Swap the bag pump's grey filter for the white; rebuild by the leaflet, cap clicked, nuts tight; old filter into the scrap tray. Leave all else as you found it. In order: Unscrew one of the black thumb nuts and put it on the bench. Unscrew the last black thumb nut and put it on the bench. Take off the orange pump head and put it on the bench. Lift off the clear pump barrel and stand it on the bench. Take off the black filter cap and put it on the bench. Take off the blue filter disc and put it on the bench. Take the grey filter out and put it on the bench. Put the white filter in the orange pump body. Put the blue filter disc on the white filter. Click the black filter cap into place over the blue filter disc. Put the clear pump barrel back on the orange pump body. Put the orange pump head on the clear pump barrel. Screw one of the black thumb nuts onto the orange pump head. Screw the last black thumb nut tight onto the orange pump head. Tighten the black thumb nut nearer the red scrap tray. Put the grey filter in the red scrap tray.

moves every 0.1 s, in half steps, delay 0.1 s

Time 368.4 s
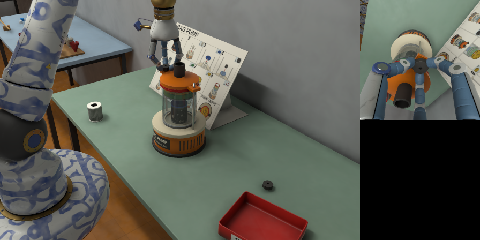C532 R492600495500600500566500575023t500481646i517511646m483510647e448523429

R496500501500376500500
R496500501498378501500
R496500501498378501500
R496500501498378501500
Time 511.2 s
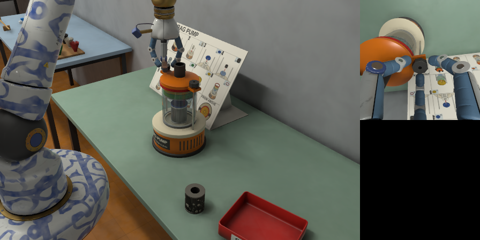C532 R492600496500600500485500599036t500474646i522513646m478513646e446523430

R500500500498384501500
R500500500500384500500
R500500500500386500500
R500500500500386500500
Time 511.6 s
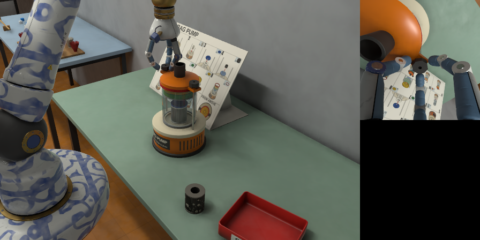C532 R492599496500600500416500555036t500474646i522513646m478513646e449523428

R500500500500384500500t500502500i498499500m502499500
R499500498500386500500t500504500i496498500m504498500
R500502500500394500500
R500502500500432500500t500504500i496498500m504498500
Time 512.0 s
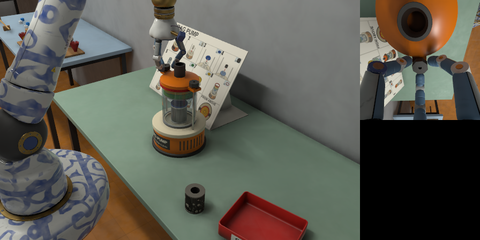C532 R492600496500600500403500476030t500477646i519512646m481511646e453523426

R500500500500474500500t500504500i496497500m504498500
Rt500504500i500499500m504498500
R500500500t500502499i497498498m503498498
R500500500500508500500t500506497i492495496m508496496
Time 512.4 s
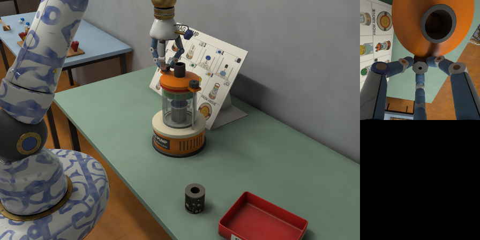C532 R492600496500600500406500465026t500479647i518511647m483510647e453524426

R500500500500546500500t500507497i490494495m509495495e486498509
R500500500500588500500
R500500500500610500500i490495495
R500500500500614500500t500508496i488494494m509494495
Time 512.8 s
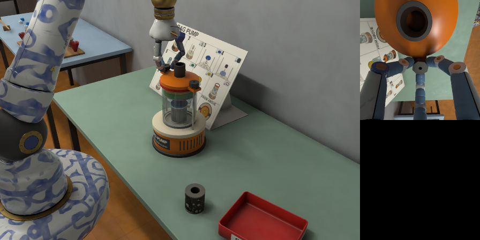C532 R492600496500600500401500517024t500479646i518510646m484510646e450523428

R500498500500614500500t500509496i487494494m511493495
R500498500502614499500m511492494
R500498500502614499500t500509496m511493494
R499500498500614500500i486493493
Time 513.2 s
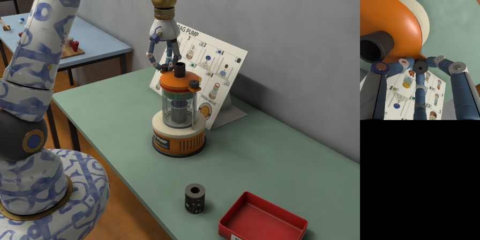C532 R492600496500600500446500584024t500480646i518510646m484510646e447523429

R500500500500616500500
R500498500500614500500
R500498500502614499500
R500498500502614499500
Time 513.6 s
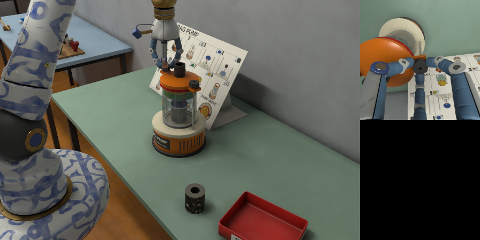C532 R492600496500600500527500596024t500480646i517510646m484509646e445523432

R500498500502614499500
R500498500502614499500
R500498500502614499500i487494494e480504514
R502498499502614499500
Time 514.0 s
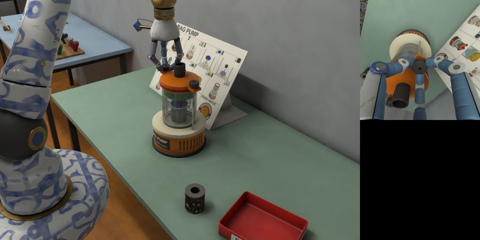C532 R492600496500600500589500545024t500479646i517510646m483509646e441524434

R500498500500614500500
R502498499500614500500
R502498499502614499500
R502498499502614499500
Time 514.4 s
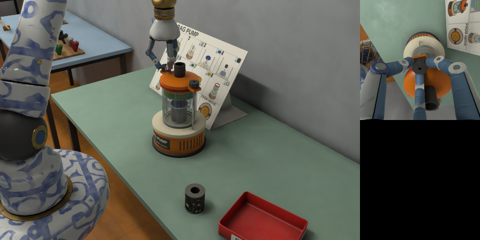C532 R492600496500600500594500465024t500479646i517510646m483509646e438525436

R502496499502614499500
R502496499501614497500
R502498499501614497500
R502498499502614499500
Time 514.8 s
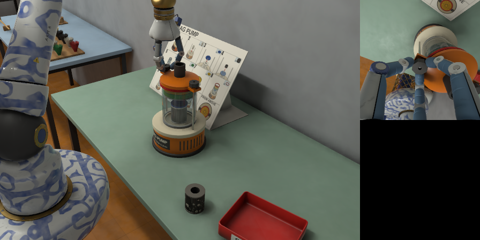C532 R491601496500600500537500407024t500479646i516510646m483509646e435526439

R502496499502614499500e480510520
R502496499500608500500t500507497i491495496m510496496
R502494499500572500500t500502499i497498499m504498499
R502492499500526500500t500499500i501500500m499500500
